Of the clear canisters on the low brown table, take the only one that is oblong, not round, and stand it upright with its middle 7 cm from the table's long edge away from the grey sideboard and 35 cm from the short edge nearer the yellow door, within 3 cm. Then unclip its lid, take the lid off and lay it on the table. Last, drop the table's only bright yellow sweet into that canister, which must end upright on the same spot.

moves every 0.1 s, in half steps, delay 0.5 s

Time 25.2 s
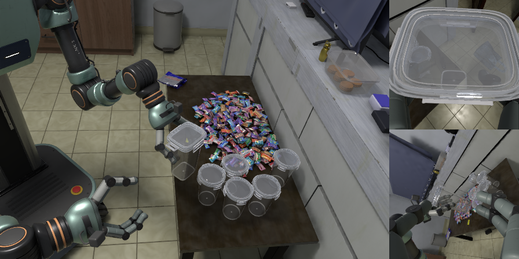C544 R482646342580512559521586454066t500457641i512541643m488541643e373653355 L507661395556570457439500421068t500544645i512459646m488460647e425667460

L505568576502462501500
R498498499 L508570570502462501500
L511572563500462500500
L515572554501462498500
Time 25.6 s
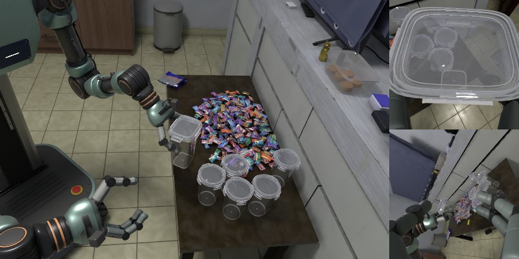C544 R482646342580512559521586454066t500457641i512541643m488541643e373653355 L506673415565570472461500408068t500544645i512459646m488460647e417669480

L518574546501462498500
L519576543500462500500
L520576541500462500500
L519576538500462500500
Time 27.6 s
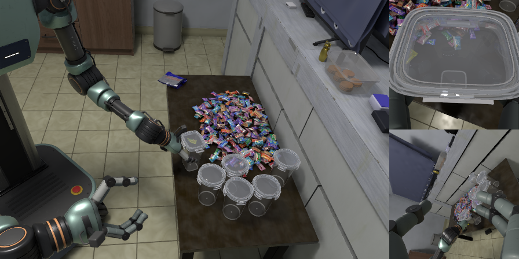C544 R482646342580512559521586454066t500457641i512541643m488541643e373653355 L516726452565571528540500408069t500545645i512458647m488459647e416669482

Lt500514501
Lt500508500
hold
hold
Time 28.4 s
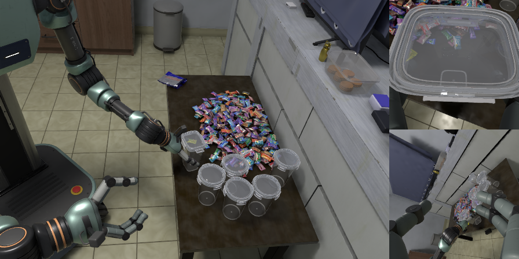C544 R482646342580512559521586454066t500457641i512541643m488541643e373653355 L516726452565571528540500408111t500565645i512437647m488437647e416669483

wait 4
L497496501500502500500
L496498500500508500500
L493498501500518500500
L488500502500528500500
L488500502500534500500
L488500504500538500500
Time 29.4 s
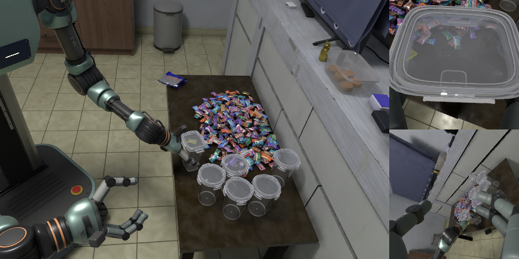C544 R482646342580512559521586454066t500457641i512541643m488541643e373653355 L516726452565571528539500408112t500565645i512436647m488436647e416669483

L491500507498538499500
L492500510498538499500
L492500508500538500500
L496500509500536500500
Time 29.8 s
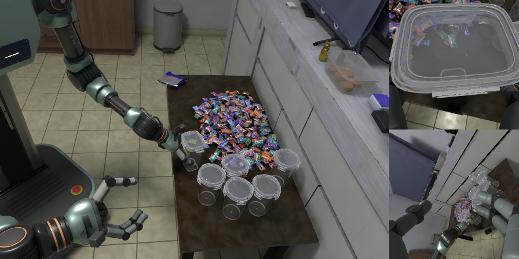C544 R482646342580512559521586454066t500457641i512541643m488541643e373653355 L515726451568571517524500403112t500565645i512436647m488436647e414669488

L498498510500538500500
L500498511500538500500
L500498511500538500500
L502498510500538500500
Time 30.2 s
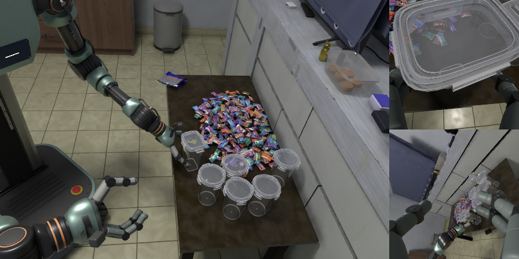C544 R482646342580512559521586454066t500457641i512541643m488541643e373653355 L513727452571571497496500400112t500565645i512436647m488436647e412666501

L502498510500538500500
L502498510500538500500
L502498510500538500500
L503496508498536499500
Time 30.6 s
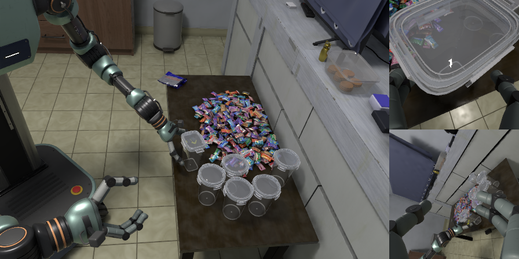C544 R482646342580512559521586454066t500457641i512541643m488541643e373653355 L513727454567571478469500405112t500565645i512436647m488436647e414660513

L507496505498534499500
L507494503500536500500
L508494501500538500500
L510492498500538500500
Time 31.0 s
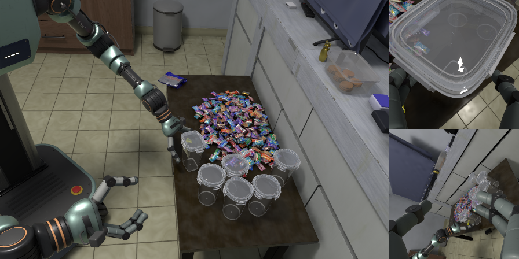C544 R482646342580512559521586454066t500457641i512541643m488541643e373653355 L514727456558571460443500418112t500565645i512436647m488436647e420654522

L509490495500536500500
L508488492500532500500
L507492494498524499500
L503494497499514497500
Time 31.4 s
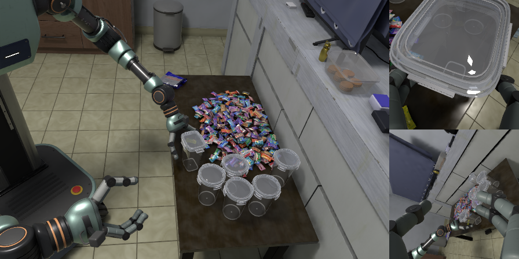C544 R482646342580512559521586454066t500457641i512541643m488541643e373653355 L515727457545571446423500436112t500565645i512436647m488436647e427649525

hold
hold
hold
Lt500492500i500505500m500505500
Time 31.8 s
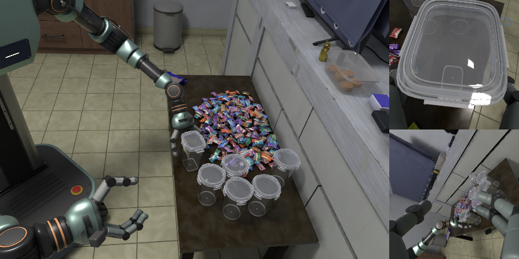C544 R482646342580512559521586454066t500457641i512541643m488541643e373653355 L517725455531571436410500456112t500565645i512436647m488436647e433648523

hold
Lt500494500i500505500
Li500505500m500505500
Li500505500m500505500
Lt500499500i500505500m500505500
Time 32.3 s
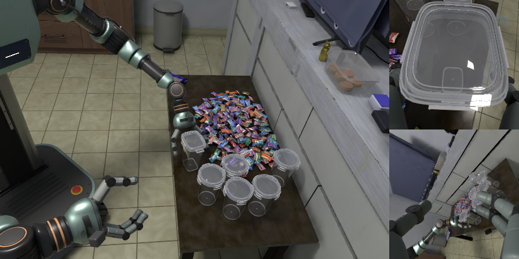C544 R482646342580512559521586454066t500457641i512541643m488541643e373653355 L517725455529570435408500460112t500565645i512436647m488436647e435648522

Lt500498500i500505500m500505500
Lt500497500i500505500m500505500
Lt500497500i500505500m500505500
Lt500496500i500505500m500505500
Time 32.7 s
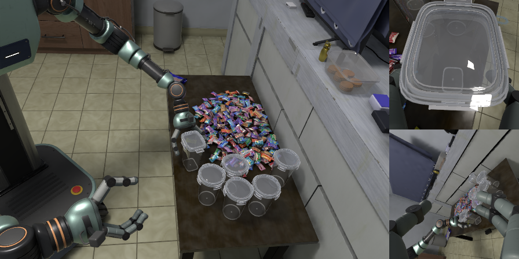C544 R482646342580512559521586454066t500457641i512541643m488541643e373653355 L517725455529570435408500460098t500558645i512443647m488443647e435648522

Lt500496500i500505500m500505500
Lt500496500i500505500m500505500
Lt500496500i500505500m500505500
Lt500496500i500505500m500505500
Lt500496500i500505500m500505500
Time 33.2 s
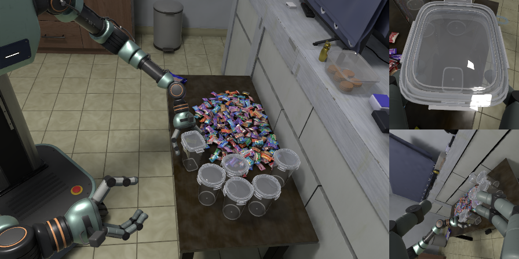C544 R482646342580512559521586454066t500457641i512541643m488541643e373653355 L517725455529570435408500460089t500555645i512449647m488449647e435648522

Lt500496500i500505500m500505500
Lt500496500i500505500m500505500
Lt500496500i500505500m500505500
Lt500495500i500505500m500505500
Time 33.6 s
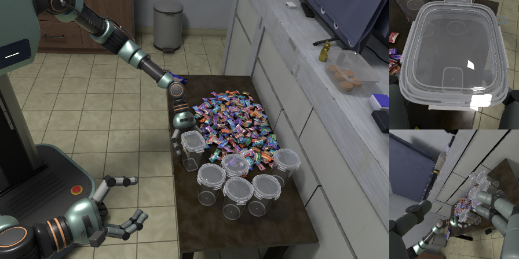C544 R482646342580512559521586454066t500457641i512541643m488541643e373653355 L517725455529570435408500460079t500551645i512455646m488455647e435648522

Lt500495500i500505500m500505500
Lt500495500i500505500m500505500
Lt500499500i500501500m500505500
Lt500497500i500502500m500502500
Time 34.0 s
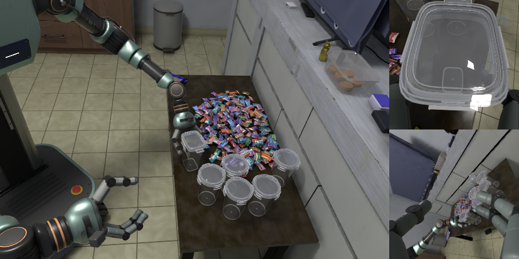C544 R482646342580512559521586454066t500457641i512541643m488541643e373653355 L517725455529570435408500460068t500546645i512460646m488460647e435648521

Lt500483498i500512498m500511498
Lt500470493i500521495m500520495
Lt500466490i500526493m500525493
Lm500525493
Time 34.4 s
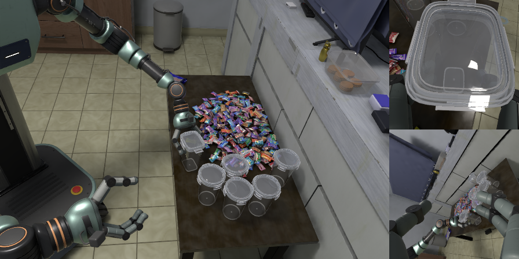C544 R482646342580512559521586454066t500457641i512541643m488541643e373653355 L517725455529570435408500460059t500541645i512465647m488466647e435648521

Lt500467490i500528492m500528492
hold
hold
R499498502 L498472499
R503500503 L496444494502498501500
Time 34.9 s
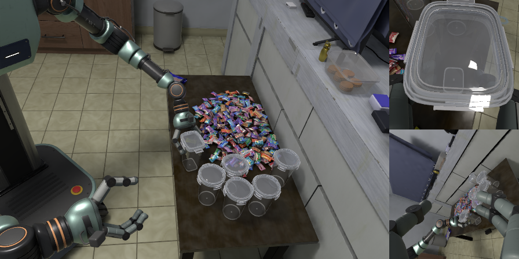C544 R482646342580512559521586454066t500457641i512541643m488541643e373653355 L517725455529570435408500460054t500538645i512466646m488467646e435648521

R504500506 L486422477502496501500
R504500506 L476410458500494500500
R506500507 L472404447498494499500
R508500508 L471406445497492501500
R510500508 L473408439499492502500
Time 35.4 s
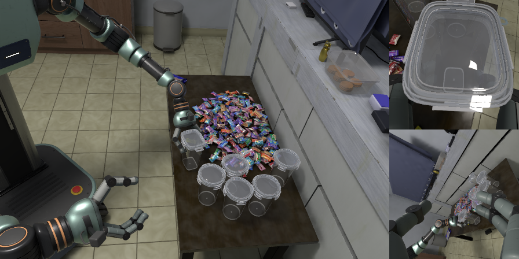C544 R483646342580512559521586454066t500457641i512541643m488541643e373653355 L517721455529570435409500459053t500537645i512466646m488467646e435647523

R510502508 L476410434500492500500
R511502511 L481412427500492500500
R511502511 L484416424497492501500
R511502511 L490424420497492501500
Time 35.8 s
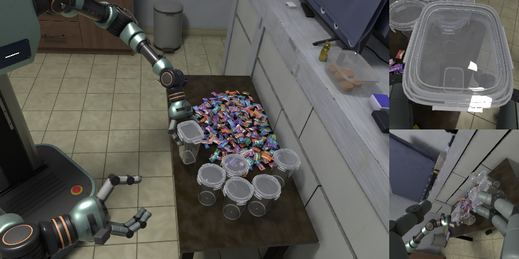C544 R484646344580512559521586454066t500457641i512541643m488541643e374653356 L513703446532571437410501456053t500537645i512466646m488467646e438635532

R511502511 L494432415500494500500
R511502511 L497438408500494500500
R511502511 L499440404500494500500
R510502508 L499440402500494500500
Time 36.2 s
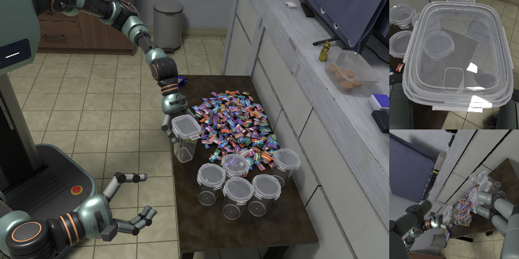C544 R487647346580512559521586454066t500457641i512541643m488541643e376652357 L508684431535571439413500450053t500537645i512466646m488467646e443630533

R508500508 L499442402500494500500
R508500508 L499442404500494500500
R505500509 L498442406500494500500
R505500509 L497442403500494500500
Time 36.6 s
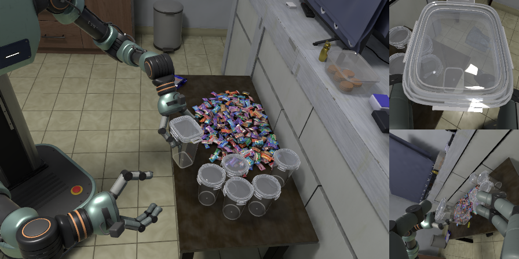C544 R490648348580512559521586454066t500457641i512541643m488541643e378651358 L507670412538571440416500446053t500537645i512466646m488467646e441651513

R504500506 L497448412501496498500
R503498503 L498456428499496497500
R503498503 L498466447498496499500
L499482476
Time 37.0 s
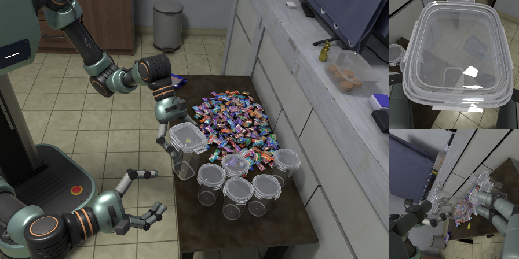C544 R492649350580512559521586454066t500458641i512541643m488541643e379650359 L508658392541571442418500442053t500537645i512466646m488467646e438663475

hold
L499498502
hold
R499498502
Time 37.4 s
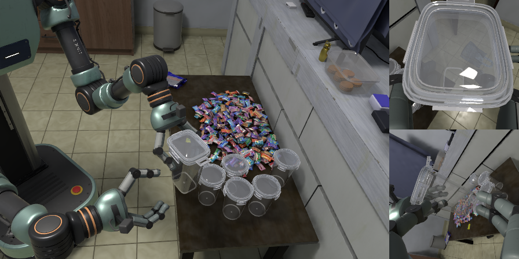C544 R493649351580512559521586454066t500458641i512541643m488541643e380649360 L507648375543570443420500440053t500537645i512466646m488467646e435659445

R511498511
R526498522
R533496525
R533496525
R526498522
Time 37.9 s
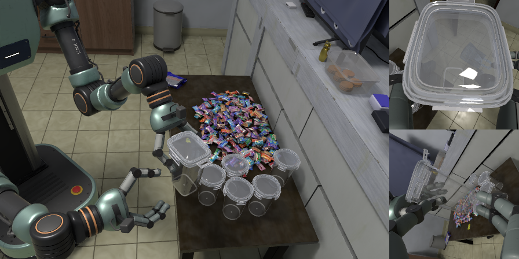C544 R494649351580512559521586454066t500458641i512541643m488541643e381649360 L507646372543570444421500439053t500537645i512466646m488467646e434657441

R517496516
R508492508
R503484503
R501478503
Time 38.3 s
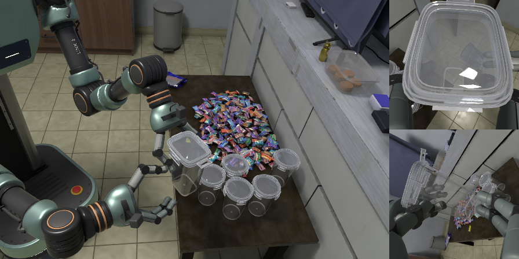C544 R499649354580512559521586454066t500458641i512541643m488541643e384647361 L507646372543570444421500439053t500537645i512466646m488467646e434657441

R499478502
R499478502
R497480501
R496480498t500496501
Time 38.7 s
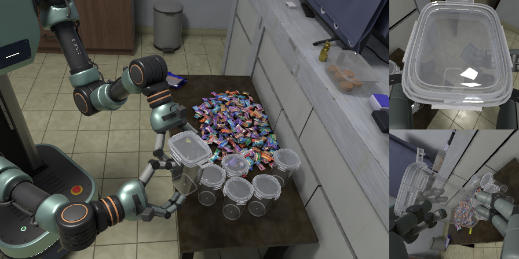C544 R503649358580512559521586454065t500458641i512541643m488541643e387644362 L508646372543570444421500439053t500537645i512466646m488467646e434657441

R493480497t500494501
R490482494
R489484491t500491501
R489484491t500489501 L498508504504500500500
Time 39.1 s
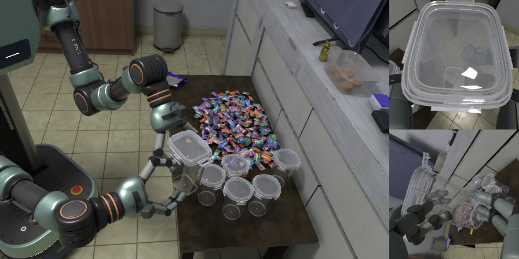C544 R503646358580512559521586454063t500461641i512541643m488541643e387644362 L508646372543570443421499439053t500537645i512466646m488467646e435657441

R487482490t500488501
R486482488t500487500 L500510504t500466490i500525493m500525493
R486484488t500486500
R488490493t500487500 Li500527492m500526492
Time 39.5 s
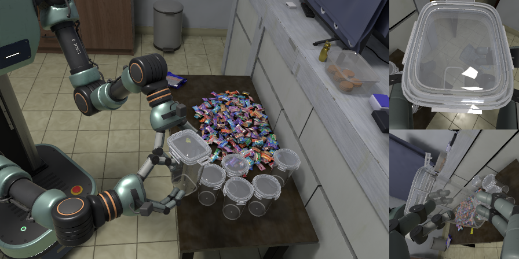C544 R502644357580513559521586453060t500464641i512541643m488541643e387644363 L507645372543570443421499439053t500538645i512467646m488468646e435657441

R489496495
R489494495t500494500
R489496495t500495500
R488498493t500497500
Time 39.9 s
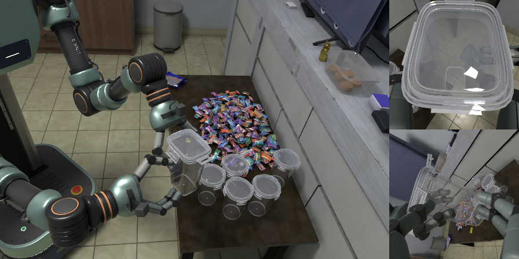C544 R500642355580513559521586453062t500461642i512541643m488541643e386645362 L507645372543570443421499439053t500538645i512467646m488468647e435657441

R487500490t500499500
R478506484t500504500
R468510478t500506500
R458512472t500506500
